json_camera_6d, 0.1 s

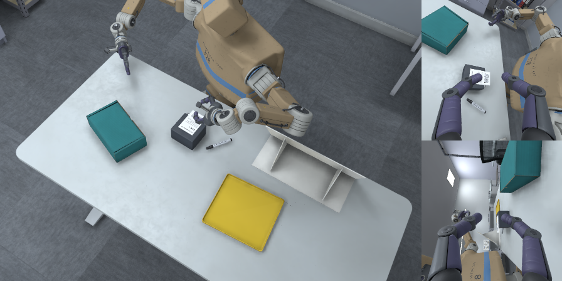R -383 -330 1891, 27 86 -44, -7 47 88, 35, tips 0 -26 146, 0 25 147. L -42 -126 1586, -44 -27 85, 48 -88 -2, 35, tips 0 26 146, 0 -25 147. Base. Camera 1602, 5 -52 -85
{"right": {"position": [-0.383, -0.330, 1.891], "rotation": [-0.959, 0.210, -0.190, -0.070, 0.474, 0.878], "gripper": 0.035, "thumb": [0.000, -0.026, 0.146], "index": [0.000, 0.025, 0.147]}, "left": {"position": [-0.042, -0.126, 1.586], "rotation": [-0.755, -0.402, -0.518, 0.482, -0.876, -0.023], "gripper": 0.035, "thumb": [0.000, 0.026, 0.146], "index": [0.000, -0.025, 0.147]}, "base": [0.000, 0.000, 0.000]}

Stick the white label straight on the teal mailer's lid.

{"right": {"position": [-0.383, -0.330, 1.891], "rotation": [-0.959, 0.209, -0.189, -0.070, 0.473, 0.878], "gripper": 0.034, "thumb": [0.000, -0.026, 0.146], "index": [0.000, 0.025, 0.146]}, "left": {"position": [-0.042, -0.126, 1.586], "rotation": [-0.754, -0.402, -0.519, 0.483, -0.875, -0.023], "gripper": 0.035, "thumb": [0.000, 0.026, 0.146], "index": [0.000, -0.025, 0.147]}, "base": [-0.025, 0.034, 0.001]}
